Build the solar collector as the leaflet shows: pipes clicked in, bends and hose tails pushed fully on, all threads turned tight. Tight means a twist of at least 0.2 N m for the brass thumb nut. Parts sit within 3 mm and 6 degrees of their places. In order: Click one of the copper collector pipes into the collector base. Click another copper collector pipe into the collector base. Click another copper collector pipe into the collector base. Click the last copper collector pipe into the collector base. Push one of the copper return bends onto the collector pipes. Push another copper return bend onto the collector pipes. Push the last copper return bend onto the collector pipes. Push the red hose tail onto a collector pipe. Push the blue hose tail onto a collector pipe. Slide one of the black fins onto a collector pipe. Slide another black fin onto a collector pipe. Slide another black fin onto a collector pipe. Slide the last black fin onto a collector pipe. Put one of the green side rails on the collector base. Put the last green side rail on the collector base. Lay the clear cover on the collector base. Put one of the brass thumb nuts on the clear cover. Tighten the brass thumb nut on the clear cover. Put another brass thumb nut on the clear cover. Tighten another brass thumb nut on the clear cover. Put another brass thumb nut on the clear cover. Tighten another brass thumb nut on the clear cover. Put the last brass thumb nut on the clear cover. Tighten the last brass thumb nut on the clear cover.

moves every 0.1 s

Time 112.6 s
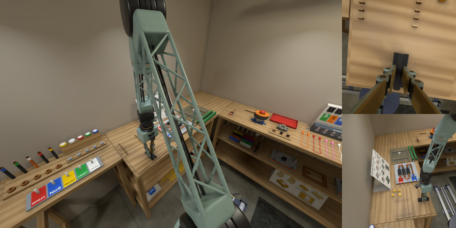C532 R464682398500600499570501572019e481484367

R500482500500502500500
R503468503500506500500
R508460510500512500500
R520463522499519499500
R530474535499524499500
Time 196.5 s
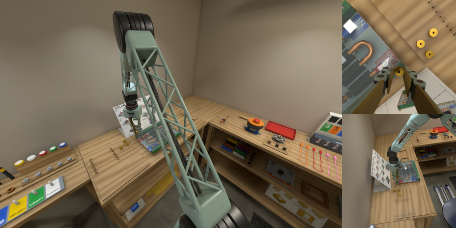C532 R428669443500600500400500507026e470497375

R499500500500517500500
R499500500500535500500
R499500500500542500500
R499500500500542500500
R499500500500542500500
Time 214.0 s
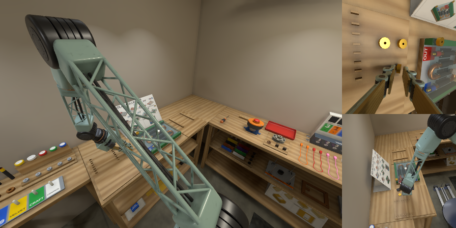C532 R421680404542584535565445553022e429504344

R499499500
R499497499500500500507
R498496498
R498495498
R497495498
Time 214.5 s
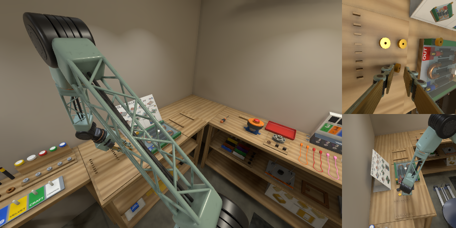C532 R421678403542584535565445553029e430503343

R497494497500501500510
R497493497499503501500
R498492498497507503500
R499492499496511506500
R498494500495514508500
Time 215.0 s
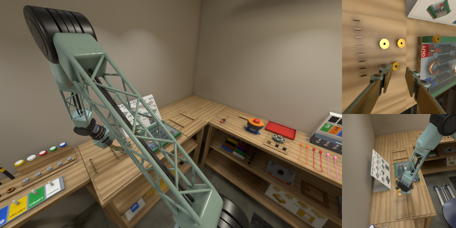C532 R419675402541587528572450548039e433500343

R499495500494516509500
R499495500495517510500
R500495501495517510500
R501495501496516510500
R501496503497516511500
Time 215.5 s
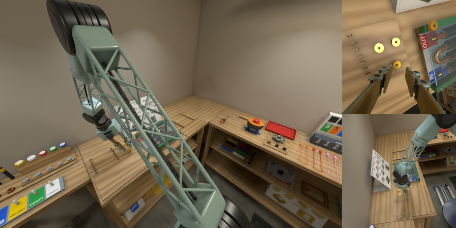C532 R419672402532594510590467527039e443495350

R502496503497516511500
R502497504498516511500
R502498504498516511500
R503497503499516511500
R503498504500516511500
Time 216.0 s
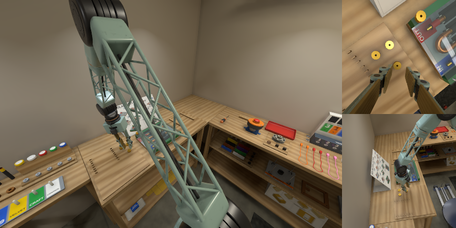C532 R420670404514599500599486499039e455490355

R503499504500515510500
R502498504501514509500
R501499503501511507500
R501499501501507505500
R501500501
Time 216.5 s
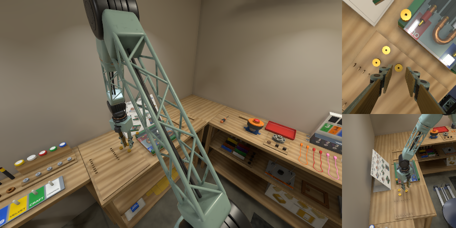C532 R421670405500600500597500477039e462486356

hold
hold
hold
R499507499
R498516499
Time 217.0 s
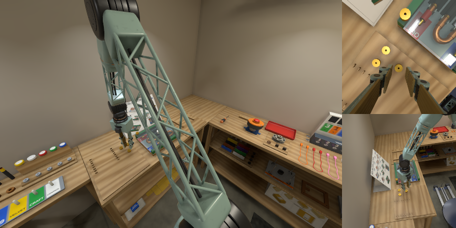C532 R420672405500600500597500476039e462487357

R499522499
R500522499
R500517500
R499512500500500500460
R500505500
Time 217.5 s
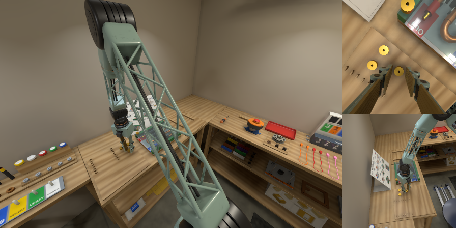C532 R420681405500600500597500476036e458493361

R500501500
R500500500
hold
hold
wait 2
R500491500
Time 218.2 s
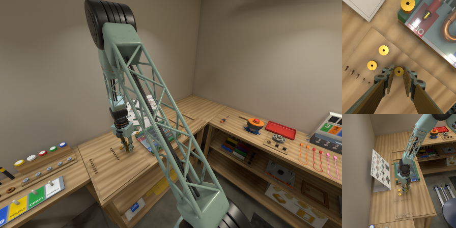C532 R420681405500600500597500477026e458493362

R500480500500498500500
R502466500500489500500
R505458502500479500500
R515459506499472500500
R526467511499468499500
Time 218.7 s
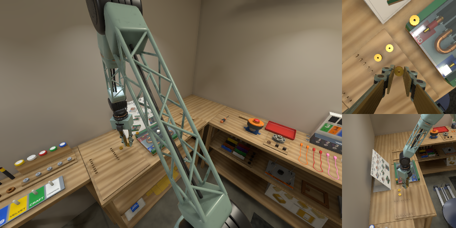C532 R423664406499600501600501504026e467482354

R535480515499466499500
R539488516500466499500
R541496517500466499500
R542499516500466498500
R542501517501466498500
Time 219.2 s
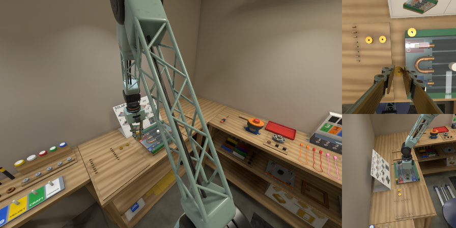C532 R443657415499600499578502562026e481477357

R541500517501466498500
R541500517501466498500
R542501517501466498500
R542501517501466499500
R541500517501466499500
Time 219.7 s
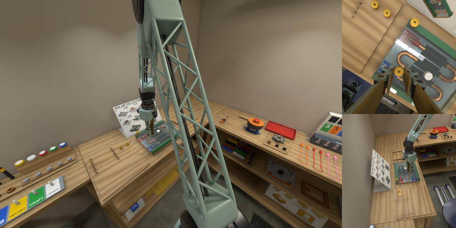C532 R465657424499600500526501597026e494476362

R541500517501466498500
R541500517501466498500
R542501517501466498500
R542501516501466499500
R540500516501467499500
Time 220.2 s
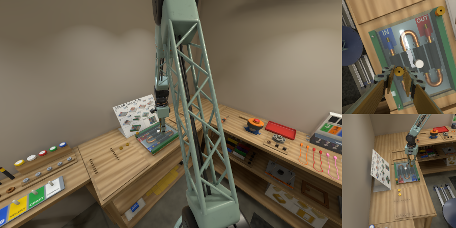C532 R487658434499600500463500593026e507477368

R540500517501467498500
R539500517501467498500
R539501516501467498500
R539501515501468499500
R537501515501470499500
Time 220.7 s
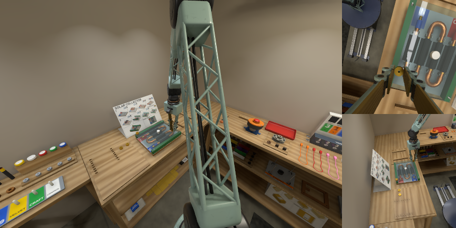C532 R508658443499600500416499555026e519479372

R532502514501474499500
R526504511501478499500
R516507506501484498500
R507508503501490499500
R500506501501495499500
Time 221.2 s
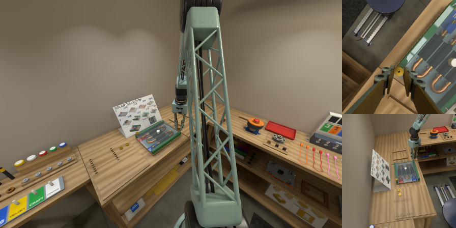C532 R519660448499600501402499522026e526481377

hold
hold
hold
R502501505499500500500
R503503509
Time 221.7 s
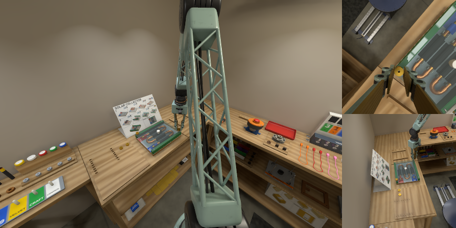C532 R519661449500600501402499520026e525482377

R502507507
R501509502
R500510500
R500509500500500499500
R500506500
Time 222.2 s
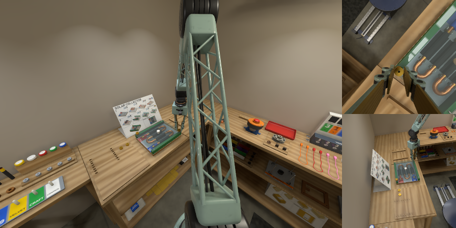C532 R520666450500600500402500520026e525485381

R500504500
R500504500
R500504500
hold
R500501500
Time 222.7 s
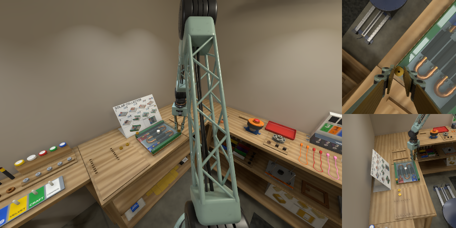C532 R520667450500600500402500520026e525486382

hold
hold
R500501500500517500500
R500501500500534500500
R500501500500541500500
R500501500500542500500
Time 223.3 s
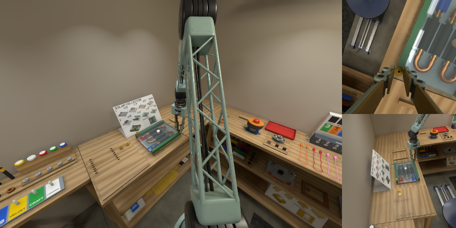C532 R520667450500600500417500556026e525487383

R500501500500542500500
R500501500500541500500
R500501500500541500500
R500501500500541500500
R500501500501541500500
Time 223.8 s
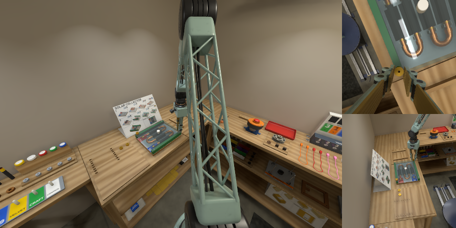C532 R520667450500600500480500598026e525487383

R500501500500541500500
R500501500500541500500
R500501500501541500500
R500501500500541500500
R500501500500541500500
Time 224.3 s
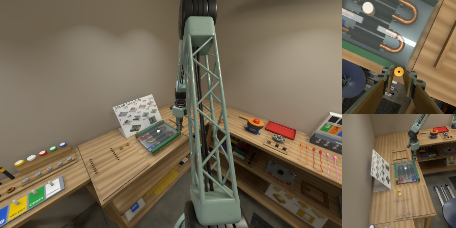C532 R520667450500600500554500584026e525487383

R500501500501541500500
R500501500500541500500
R500501500500541500500
R500501500500541500500
R500501500500541500500
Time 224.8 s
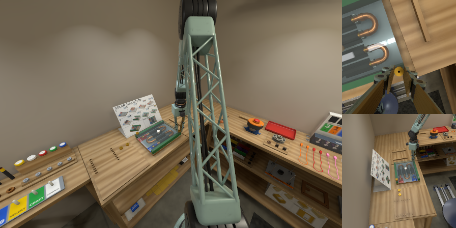C532 R520668450500600500597500523026e525486383

R500501500500541500500
R500501500500541500500
R500501500500541500500
R500501500500541500500
R500501500500541500500
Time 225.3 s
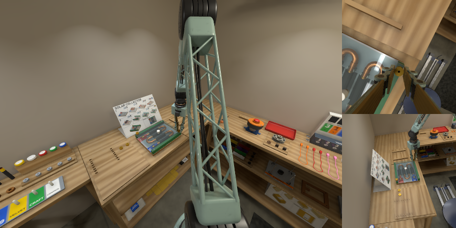C532 R520668450500600500586500449026e525487383

R500500500500541500500
R500500500501541500500
R500500500500541500500
R500500500500540500500
R501500500500540501500
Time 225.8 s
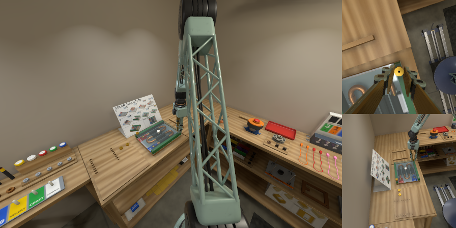C532 R520668450500600500527500404026e525487382

R500500500500541500500
R500500500500541500500
R500500500500541500500
R501500500500541500500
R500500500500541500500
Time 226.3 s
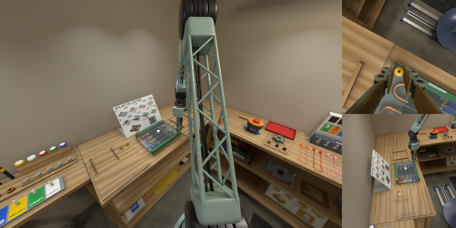C532 R520668450500600500453500412026e525487383

R500500500500541500500
R500500500500541500500
R500500500500541500500
R500500500500532500500
R500500500500515500500
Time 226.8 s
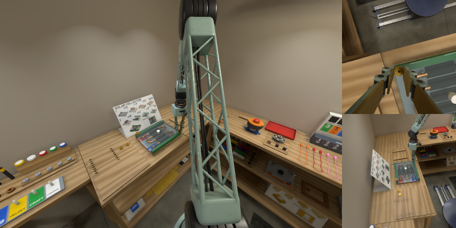C532 R520668450500600500406500465026e525487383

hold
R500500500500500500500
hold
R500500500500491500510
R500500500500475500500
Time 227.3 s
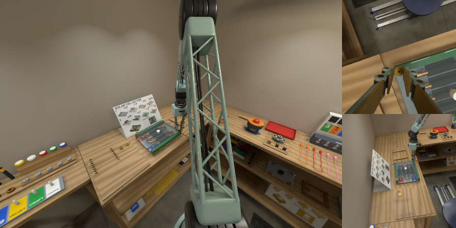C532 R520668450500600500407500463026e525487383

R500500500500463500500
R501500500500459500500
R500500500500458500500
R500500500500458500500
R500500500500458500500
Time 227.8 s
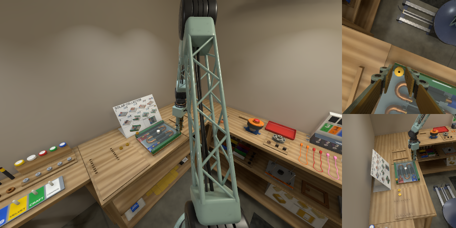C532 R520668450500600500456500410036e525487383

R500500500500459500500
R500500500500459500500
R500500500500459500500
R500500500499459501500
R500500500499459501500
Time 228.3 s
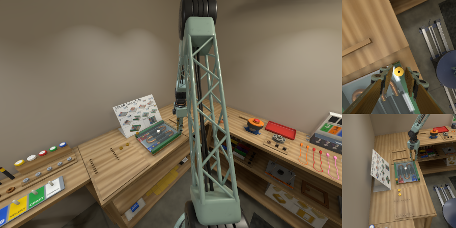C532 R520668450500600499531499405036e525487383

R500501501500458500500
R500500500500458500500
R500500500500459500500
R500500500500459500500
R500500500500459500500
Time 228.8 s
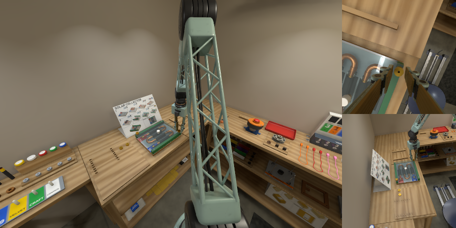C532 R520668451500600499589499454036e525487383

R500500500500459500500
R500500500500459500500
R500500500500458500500
R500500500500458500500
R500500500500459500500
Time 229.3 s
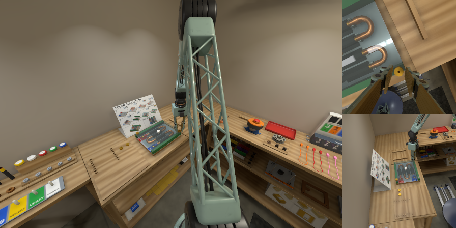C532 R520668451501600499595500530036e525487383

R500500500500459500500
R500500500500459500500
R500500500500459500500
R500500500500459500500
R500500500500458500500
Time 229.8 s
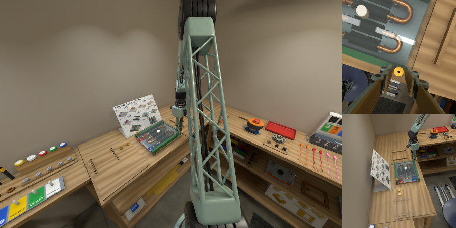C532 R520668451501600500548500588036e525487383

R500500500500458500500
R500500500500459500500
R500500500499459500500
R500500500499459500500
R500500500500459501500
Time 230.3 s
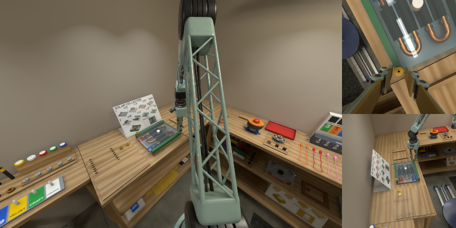C532 R520668451501600499473501596036e525487383

R500500499500459501500
R500500499500458500500
R499500500500459500500
R500500500500466500464
R501500500500477500500
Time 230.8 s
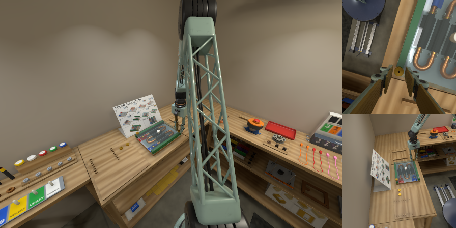C532 R520668450500600500415500553036e525487383

R500500500500488500500
R500500500
hold
hold
hold
hold
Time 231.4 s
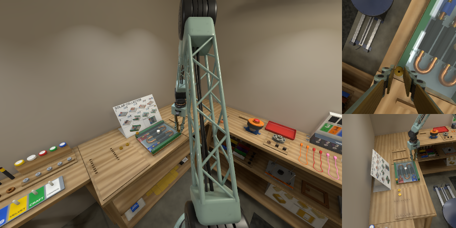C532 R520668450500600500410501544026e525487383

R500500500500516500500
R500500500500533501500
R500500500500541501500
R500500500500541500500
R500500500501540500500
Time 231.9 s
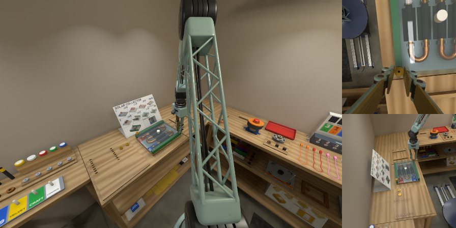C532 R520668450500600500452500588026e525487383

R500500500500540500500
R500500500500540500500
R500500500500541500500
R500500500500541500500
R500500500500540500500
